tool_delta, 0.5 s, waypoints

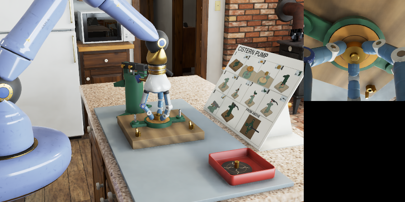R 14 397 1100, 0 100 1, 96 0 29, 26, tips 0 -21 146, 18 10 146, -18 9 146. Base. Camera 1377, 0 30 95, 100 2 0

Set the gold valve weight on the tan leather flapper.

R500500501500500500507t500496500i503502500m497502500 B500500500
